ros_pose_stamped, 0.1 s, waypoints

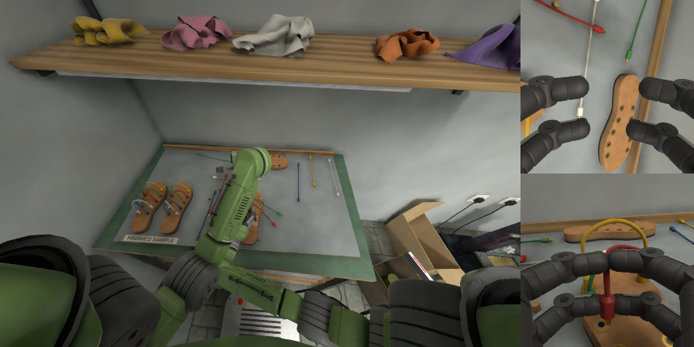R 446 88 89, 98 -20 -3, -20 -98 1, 0, tips 18 -6 131, 18 8 132, -18 10 129, -18 -11 129. L 546 123 195, 55 32 -77, 78 15 61, 34, tips 18 29 132, 18 -21 131, -18 -21 131, -18 23 131. Base. Camera 108 6 729, 62 4 -78, 6 -100 0
right_pose: {position: {x: 0.4459, y: 0.0882, z: 0.0888}, orientation: {x: 0.715, y: -0.070, z: 0.692, w: 0.072}}
right_gripper: {position: 0.0000}
right_thumb: {thumb_x: 0.0177, thumb_y: -0.0060, thumb_z: 0.1306}
right_index: {index_x: 0.0184, index_y: 0.0077, index_z: 0.1321}
right_middle: {middle_x: -0.0184, middle_y: 0.0098, middle_z: 0.1288}
right_ring: {ring_x: -0.0184, ring_y: -0.0106, ring_z: 0.1290}
left_pose: {position: {x: 0.5455, y: 0.1228, z: 0.1948}, orientation: {x: 0.572, y: 0.748, z: 0.310, w: 0.128}}
left_gripper: {position: 0.0340}
left_thumb: {thumb_x: 0.0184, thumb_y: 0.0292, thumb_z: 0.1317}
left_index: {index_x: 0.0184, index_y: -0.0208, index_z: 0.1308}
left_middle: {middle_x: -0.0184, middle_y: -0.0208, middle_z: 0.1309}
left_ring: {ring_x: -0.0184, ring_y: 0.0230, ring_z: 0.1307}
base: {forward: 0.0000, left: 0.0000, turn_left: 0.000}

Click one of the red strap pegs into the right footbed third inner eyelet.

right_pose: {position: {x: 0.4568, y: 0.0913, z: 0.0841}, orientation: {x: 0.715, y: -0.066, z: 0.693, w: 0.068}}
right_thumb: {thumb_x: 0.0180, thumb_y: 0.0198, thumb_z: 0.1064}
right_index: {index_x: 0.0184, index_y: -0.0307, index_z: 0.0894}
right_middle: {middle_x: -0.0184, middle_y: -0.0246, middle_z: 0.0957}
right_ring: {ring_x: -0.0184, ring_y: 0.0242, ring_z: 0.0956}
left_pose: {position: {x: 0.5633, y: 0.1302, z: 0.1995}, orientation: {x: 0.673, y: 0.646, z: 0.357, w: 0.053}}
left_gripper: {position: 0.0259}
left_thumb: {thumb_x: 0.0184, thumb_y: 0.0222, thumb_z: 0.1307}
left_index: {index_x: 0.0184, index_y: -0.0182, index_z: 0.1307}
left_middle: {middle_x: -0.0184, middle_y: -0.0183, middle_z: 0.1308}
left_ring: {ring_x: -0.0184, ring_y: 0.0183, ring_z: 0.1306}
base: {forward: 0.0000, left: -0.0004, turn_left: 0.000}
